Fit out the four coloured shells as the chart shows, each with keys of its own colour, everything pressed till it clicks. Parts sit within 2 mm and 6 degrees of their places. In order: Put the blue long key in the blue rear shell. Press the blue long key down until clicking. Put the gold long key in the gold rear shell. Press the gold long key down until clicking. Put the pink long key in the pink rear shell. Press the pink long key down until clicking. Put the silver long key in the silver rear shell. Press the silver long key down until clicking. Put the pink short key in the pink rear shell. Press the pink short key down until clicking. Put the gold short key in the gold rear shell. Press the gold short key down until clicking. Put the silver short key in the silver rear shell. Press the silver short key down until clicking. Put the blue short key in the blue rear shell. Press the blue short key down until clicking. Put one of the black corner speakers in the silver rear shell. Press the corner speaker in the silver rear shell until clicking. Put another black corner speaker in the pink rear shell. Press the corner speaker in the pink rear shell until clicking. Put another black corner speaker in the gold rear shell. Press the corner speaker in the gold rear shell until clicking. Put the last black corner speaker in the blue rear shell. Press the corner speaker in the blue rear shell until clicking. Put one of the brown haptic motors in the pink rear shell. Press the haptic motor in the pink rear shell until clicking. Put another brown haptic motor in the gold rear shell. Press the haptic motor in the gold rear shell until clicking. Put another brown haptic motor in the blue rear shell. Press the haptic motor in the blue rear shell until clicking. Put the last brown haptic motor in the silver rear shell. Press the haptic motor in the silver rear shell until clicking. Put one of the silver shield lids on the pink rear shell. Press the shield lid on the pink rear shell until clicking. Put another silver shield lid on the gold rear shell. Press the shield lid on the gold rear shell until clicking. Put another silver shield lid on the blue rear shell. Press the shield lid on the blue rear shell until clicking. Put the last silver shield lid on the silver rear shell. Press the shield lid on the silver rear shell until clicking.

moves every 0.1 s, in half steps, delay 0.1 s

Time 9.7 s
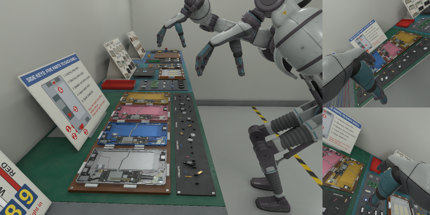C524 R518540562500600500402500520119t521486652i530630654m506630655e589515659 L558547434500600499598500480119t521514652i530370654m506370654e654566380

hold
Lm500502500
Li497500500m500524498
Li494500500m500554482
Li493500499m502565454
Lm503546449
Lm502519465
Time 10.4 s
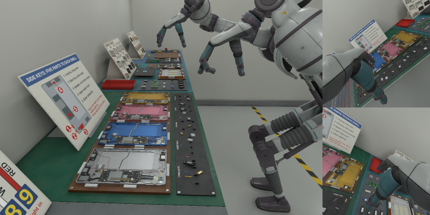C524 R518540562500600500402500520119t521486652i530630654m506630655e589515659 L558547434500600499598500480094t521514652i524371653m506427633e654566380

Li499500500
Lm500501493
Lm500500495
Lm500500496
R501500503 Lt500497501i500510502
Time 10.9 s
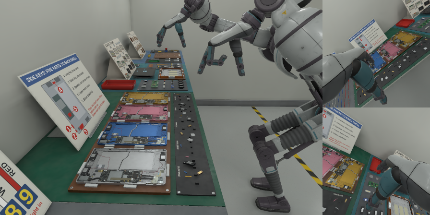C524 R518540562500600500402500520119t521486652i530630654m506630655e589515659 L558547434500600499598500480085t521514652i522371653m508446595e654566380

R503498506 Lt500494502i500513502
R506498514 Lt500491501i500514501
R511496526 Lt500489501i500511500
R515494537 Lt500490500i500510500
R518492548 Lt500490500i500510497
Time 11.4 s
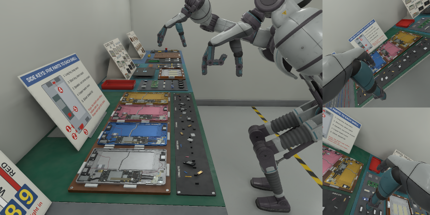C524 R519540565500600500402500520119t521486652i530630654m506630655e591516662 L558548434500600499598500480066t522504654i522388655m508446593e654566380

R523490555e532500546 Lt499490499i500510491
R528490564e541498555 Lt500491499i502510486
R530488572 Lt500492495i502509484
R531486579 Lt501491489i502508490
R533486585 Lt502489483i501508496
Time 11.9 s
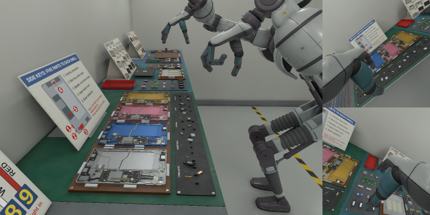C524 R526537580500600500402500520119t521486652i530630654m506630655e600516675 L558547434500600500598500480041t522488652i524406639m508446593e654566380

R535484588e560506563 Lt502490485i501509499
R540486593e570502565 Lt501491491i501505500
R540482597 Lt501491497i501505500
R541484600 Lt500492499i500504500
R540484602 Lt500494500i500504500
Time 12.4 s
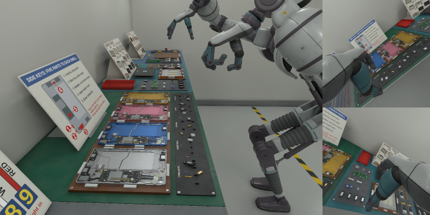C524 R535533604500600500402500520119t521486652i530630654m506630655e617519692 L558547434500600500598500480020t524472634i526417635m508446593e654566380

R541484603e582514556 Lt500498500i500502500
R543482603e586508551 Lt500498500
R544480602e588508548 Lt500498500
R542482601 Lt500500499i500501499
R540484597 Lt501497498i501505498m500500498
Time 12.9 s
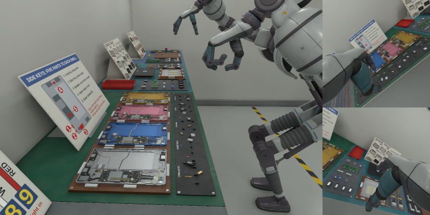C524 R546529631500600500402500520119t521486652i530630654m506630655e639523707 L558547434500600500598500480011t524465633i526420635m508446593e654566380

R536486595 Lt500498500i500500501m501500500
R535484593 Lt500498500i500502500m500500499
R535484588e569510522 Lt500500501i500498501m500500501
R535486581e565506518
R533486576e560508515 Li500498500
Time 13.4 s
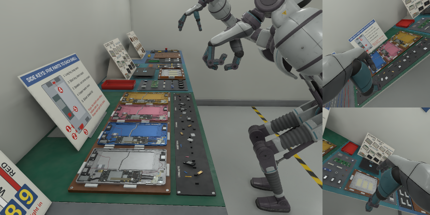C524 R556525656500600500402500519119t521486652i530630654m506630655e658527715 L558547434500600500598500480008t524463633i526422635m509446592e654566380

R528490568e550512512
R524490562e545508510
R521492551
R518494543
R512494533
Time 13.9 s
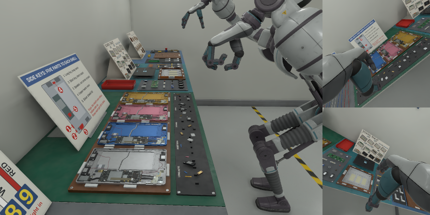C524 R564522673500600499402500519119t521486652i530630654m506630655e672529718 L558547434500600499598500480009t524463633i526421635m509446593e654566380

R509496522
R505498512
hold
hold
hold
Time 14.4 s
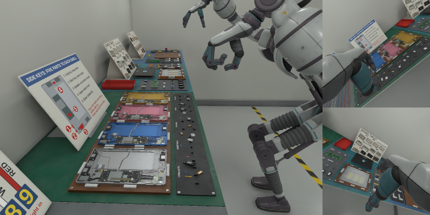C524 R566521678500600500402501520119t521486652i530630654m506630655e675530719 L558547434500600499598500480009t524463633i526421635m509446593e654566380

B500501500
B500504501
B499508502
B499512503
B498517503
B498521504
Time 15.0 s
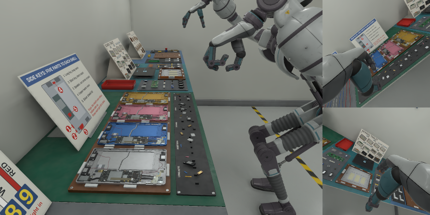C524 R565521674500600500402501519119t521486652i530630654m506630655e674530716 L558547430500600499598500481009t524463633i526421635m509446593e654566377

B498525505
B498528506
B497532506
B497534507
B497536507
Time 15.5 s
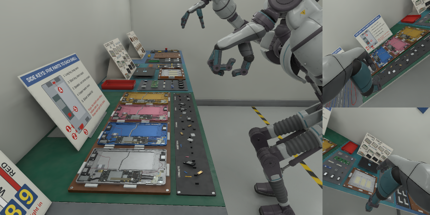C524 R561521657501600500401501517119t521486652i530630654m506630655e669530702 L559547413500600499599500483009t524463633i526421635m509446593e656566363

B496537508
B496539508
R500500500 B496539508
B497539508
B497538508
